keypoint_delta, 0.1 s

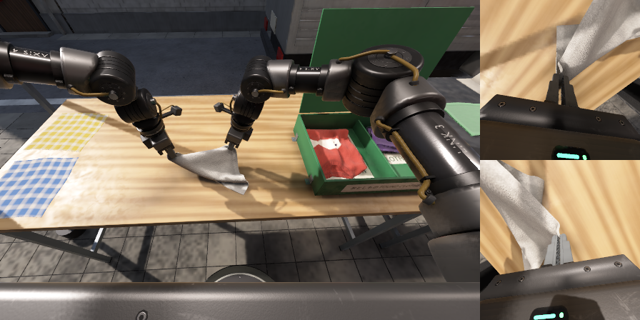R -32 487 446, -27 96 12, 30 -4 95, 4. L -234 470 396, 9 99 10, 53 3 -84, 7. Base. Head 0 52. Camera 1376, 0 79 61, 100 0 0

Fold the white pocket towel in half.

R515465501499499512494498504 L502473508514498506515496517 B500500500
